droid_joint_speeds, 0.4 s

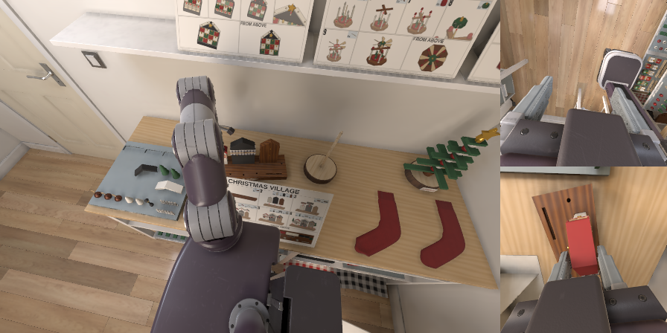R joints 70 51 29 69 0 30 -81, 220 -615 177, 0 -1 -100, 20 -98 1, 43. L joints 48 19 21 107 0 33 -48, 300 453 341, 0 0 -100, 0 -100 0, 94. Torso joints 882. Base. Head -80 59. Camera -47 -68 962, 9 -51 -86, -98 -17 0

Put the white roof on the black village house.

[-0.05, -0.23, 0.00, 0.15, 0.00, 0.08, 0.06, 0.54, 0.00, 0.00, 0.00, 0.00, 0.00, 0.00, 0.00, 0.00, 0.000, 0.000, 0.000, 0.000, 0.00, 0.00]
